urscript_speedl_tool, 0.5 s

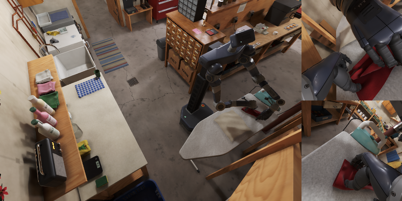R 994 1422 828, 0 100 0, 84 0 55, 52, tips 14 13 124, 21 79 125, 4 80 125, -13 80 122, -28 83 109. L 1069 1423 716, -2 100 -2, 83 3 55, 51, tips 16 0 124, 15 -88 125, 6 -43 75, -10 -40 66, -22 -39 59. Base. Camera 1467, -3 83 56, 100 4 0

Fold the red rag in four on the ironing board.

speedl(in_tool([0.000, 0.003, -0.006, 0.00, 0.00, 0.00]), a=5) # right
rq_move(61) # right
set_thumb([0.001, -0.014, 0.000]) # right
set_index([0.001, 0.004, 0.000]) # right
set_middle([0.001, 0.013, 0.002]) # right
set_ring([0.000, 0.010, 0.000]) # right
set_little([0.000, 0.008, 0.000]) # right
speedl(in_tool([0.000, 0.006, -0.007, 0.00, 0.00, 0.00]), a=5) # left
rq_move(100) # left
set_thumb([-0.002, 0.001, 0.000]) # left
set_index([0.000, -0.008, 0.000]) # left
set_middle([0.000, 0.000, 0.000]) # left
set_ring([0.000, 0.000, 0.000]) # left
set_little([0.000, 0.000, 0.000]) # left
set_base([0.000, 0.000, 0.000])
